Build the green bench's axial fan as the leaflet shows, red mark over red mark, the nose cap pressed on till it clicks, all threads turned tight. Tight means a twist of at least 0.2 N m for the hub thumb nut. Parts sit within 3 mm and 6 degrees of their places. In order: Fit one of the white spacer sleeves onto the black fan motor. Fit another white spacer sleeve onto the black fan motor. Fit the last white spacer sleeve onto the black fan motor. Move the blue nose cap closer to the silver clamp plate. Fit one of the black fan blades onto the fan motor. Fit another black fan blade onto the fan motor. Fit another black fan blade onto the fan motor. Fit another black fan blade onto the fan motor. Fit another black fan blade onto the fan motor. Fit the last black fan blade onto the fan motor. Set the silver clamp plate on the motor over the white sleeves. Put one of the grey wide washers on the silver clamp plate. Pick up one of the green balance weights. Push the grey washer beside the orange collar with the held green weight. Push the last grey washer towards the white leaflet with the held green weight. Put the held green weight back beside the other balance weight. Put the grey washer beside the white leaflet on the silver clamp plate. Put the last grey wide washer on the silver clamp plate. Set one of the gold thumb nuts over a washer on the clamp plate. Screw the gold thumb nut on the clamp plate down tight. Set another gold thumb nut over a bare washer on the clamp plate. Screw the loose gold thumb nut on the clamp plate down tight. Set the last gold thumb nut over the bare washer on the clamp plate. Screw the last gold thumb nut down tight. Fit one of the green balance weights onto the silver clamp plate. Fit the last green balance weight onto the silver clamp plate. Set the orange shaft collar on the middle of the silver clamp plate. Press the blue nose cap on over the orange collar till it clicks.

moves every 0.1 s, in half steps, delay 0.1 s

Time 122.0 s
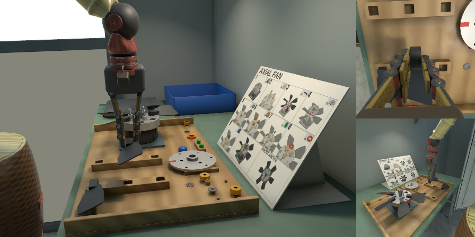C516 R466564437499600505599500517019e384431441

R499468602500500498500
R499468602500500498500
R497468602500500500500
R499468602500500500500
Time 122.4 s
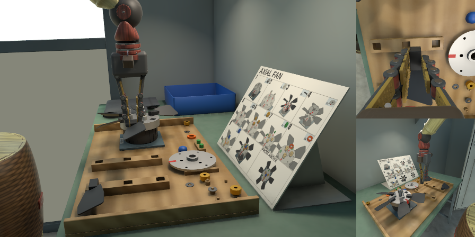C516 R466559456500600503599500516019e381429446

R499468602500500500500
R499468602500500500500
R499474598500500500500
R498498580500500500500
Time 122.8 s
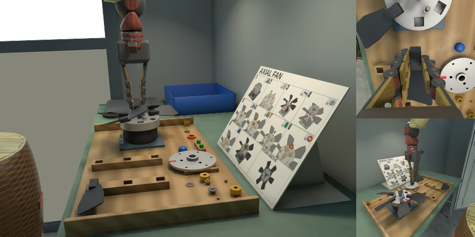C516 R466552479500600501599500516019e380428453

R500524558500500500500
R500538530
R500538506
R498522496
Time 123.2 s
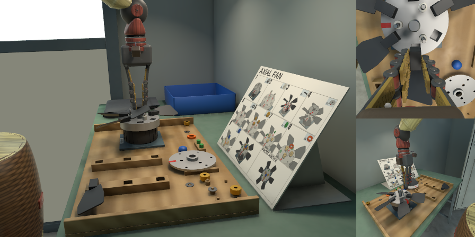C516 R466558490500600501599500516019e384430458

hold
hold
hold
R500498498
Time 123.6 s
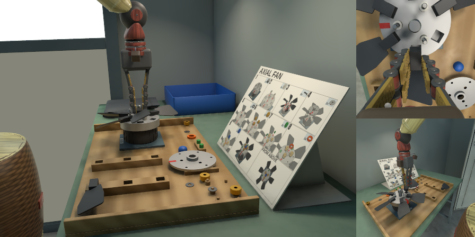C516 R466560490500600501599500516019e385431458

hold
R500498496
R500498496
R500498496
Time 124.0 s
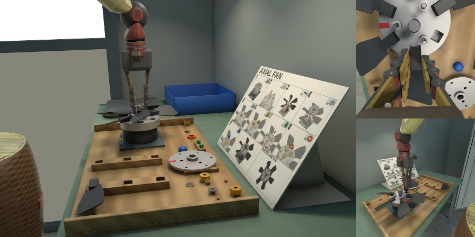C516 R466560489500600501599500517019e385431458

hold
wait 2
R498502498
R498506498
R498508498
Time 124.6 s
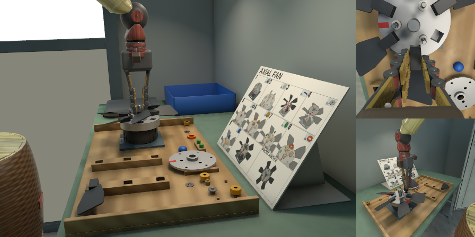C516 R466561489500600501599500516019e385431458

R498508498
R498508496
R498508496
R500508498
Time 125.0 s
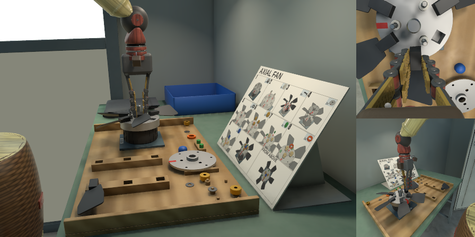C516 R466563489500600501599500517019e387432459

R500508498
R498508498
R498508498
R498508498
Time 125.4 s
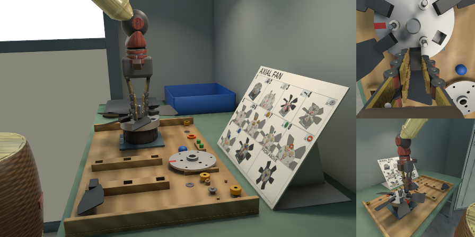C516 R466566489500600501599500517019e388433459

R498508498
R498508498
hold
hold
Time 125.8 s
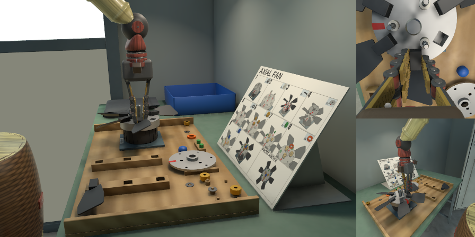C516 R466568489500600501599500517019e389434460

R500500498500500500510
R500500498500500500508
hold
hold
hold
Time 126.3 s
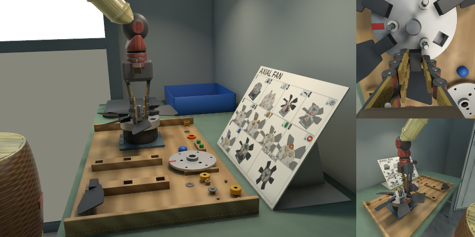C516 R466568489500600501599500516026e389434460

hold
hold
hold
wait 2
R498478498
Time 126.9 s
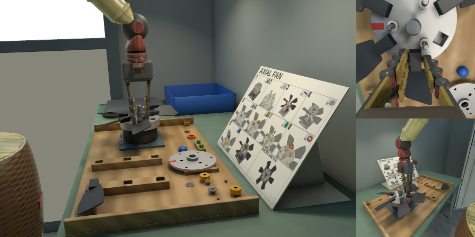C516 R466568489500600501599500516027e389434460

R498456496500500498504
R495434486
R490432471
R484460441502500502500
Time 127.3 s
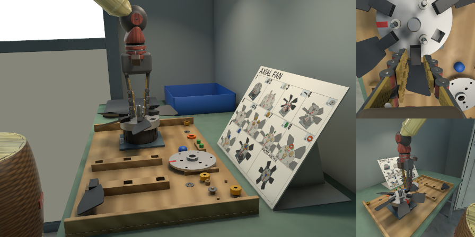C516 R466561488501600501599499517027e384431458

R478498411
R475518398502500502500
R475518398502500502500
R473516400502500500500
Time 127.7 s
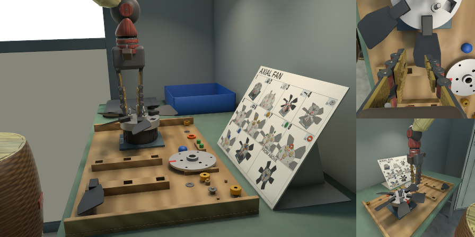C516 R461558469500600503599499517031e377428450

R473518398502500500500
R473518398
R473518398500500502500
R475518400500500502500
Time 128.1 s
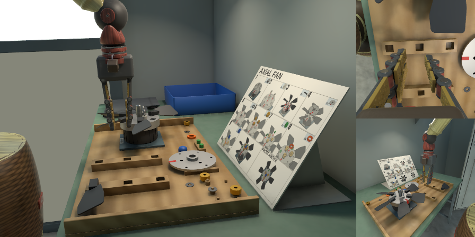C516 R456562450500600505599499517031e374428445

R475520400502500502500
R473520398
R473520400500500500500
R475522405
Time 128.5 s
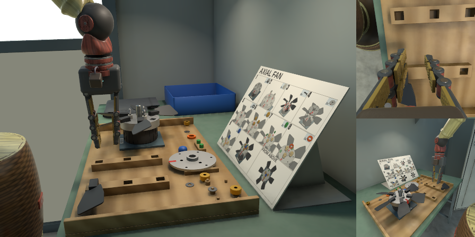C516 R451566428499600508599500517031e374428439

R478526417500500500500
R486532447
R494534476
R498522496
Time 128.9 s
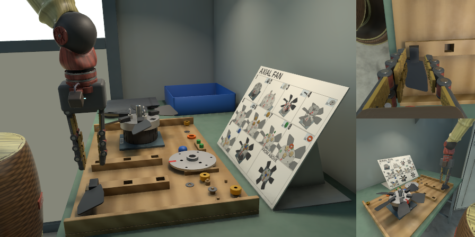C516 R447572411499600509599499517031e378430433

hold
hold
hold
hold
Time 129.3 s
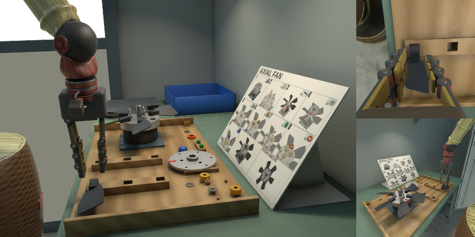C516 R447575411499600508599500517031e379431433

hold
R498498502
R496496504
hold
hold
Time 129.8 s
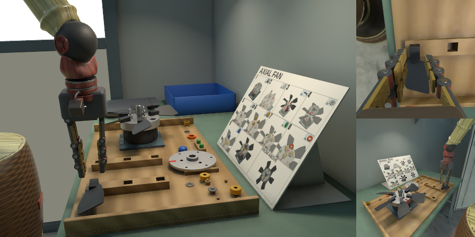C516 R447575411499600508599500517031e379431433

hold
R498508500500500500497
R498520500
R498530502
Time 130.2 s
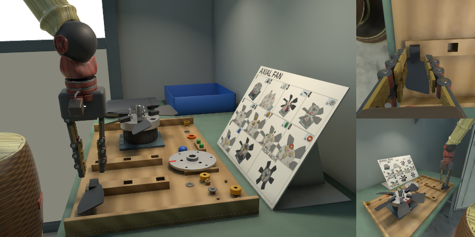C516 R447576411499600508599500517031e380432433

R498532500
R498526500
R498516500
R496508502
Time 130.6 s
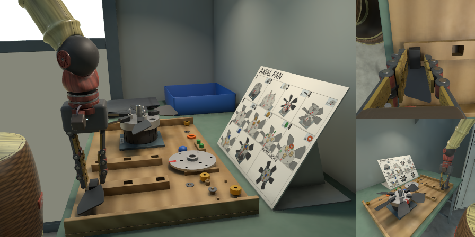C516 R447583411499600508599500517028e385435431

hold
R498496500498500500500
R498496500498500500485
hold
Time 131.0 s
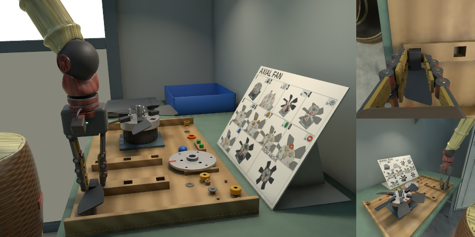C516 R447584411499600508599500517028e385435431

hold
hold
hold
hold
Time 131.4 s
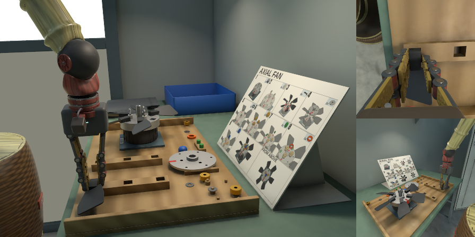C516 R447584411499600507599500517020e385435431

hold
R498496500500500500492
hold
hold
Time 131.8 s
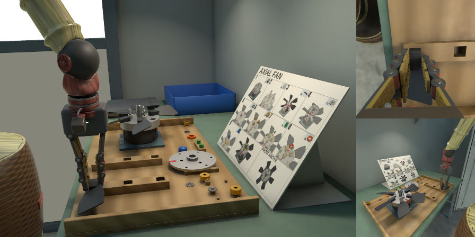C516 R447584411498600507599500517019e385435431

R498488500
R498478500
R498468502
R498462504
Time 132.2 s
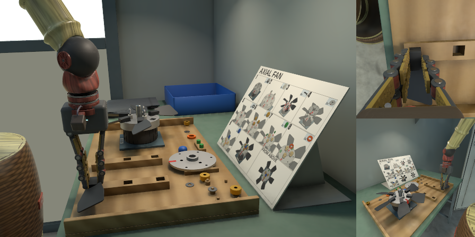C516 R447581411499600507599500517019e383433432

R503446512500496500500
R508434526500492500500
R518438557500484500500
R528454588500476500500
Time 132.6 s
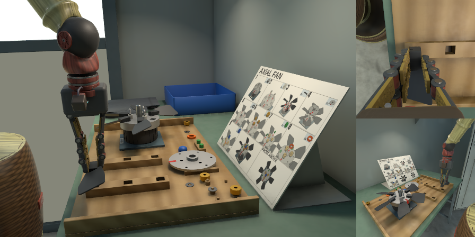C516 R447572414499600507598500519019e377430435

R535464602498470498500
R535466602500468498500
R533464600500466498500
R533464600500464498500
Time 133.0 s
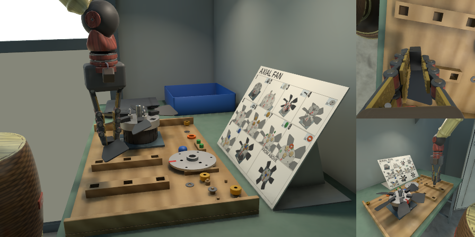C516 R455563434498600504592500539019e375428441

R535464602500464498500
R535466602502462500500
R533470602502462500500
R535472602502462498500
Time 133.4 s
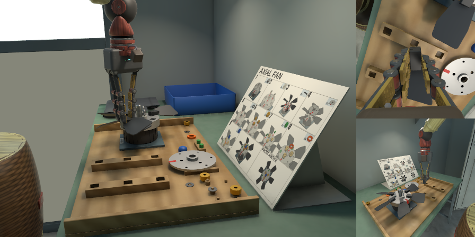C516 R462556456497600502578501563019e378428447

R535476602500462496500
R535478604500464498500
R537480604502466498500
R537488602502468498500
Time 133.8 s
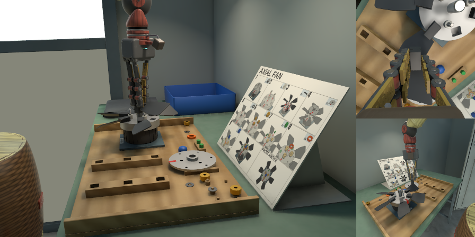C516 R470551479498600500558501581019e384429454

R530514586502472498500
R523538567502476498500
R512548535502482498500
R505542510502490498500
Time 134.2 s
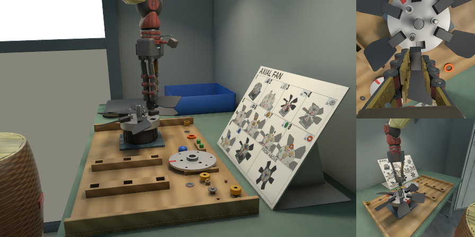C516 R477553498499600499539501592019e392434463

R498526496
hold
hold
hold
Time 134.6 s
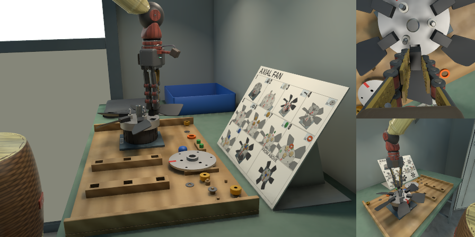C516 R478560499500600500535500594019e395436464

hold
hold
hold
R498496496
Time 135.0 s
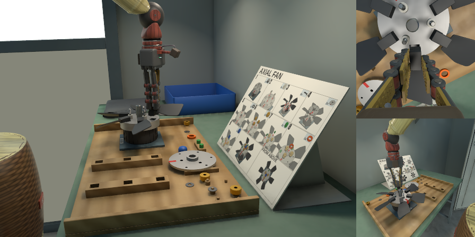C516 R478560499500600500535500594019e395436464

hold
R500496496
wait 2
R498500498
R498504496
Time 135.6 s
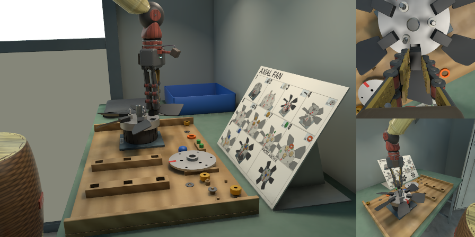C516 R478560499500600500535500594019e395436464

R496508496
R498508496
R498508496502498500500
R498506496
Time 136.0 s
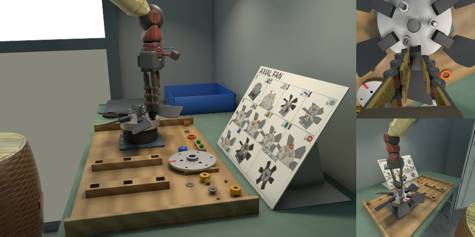C516 R478562499500600500535500594019e396436464

R498506498
R498508498
R498510498
R498508496
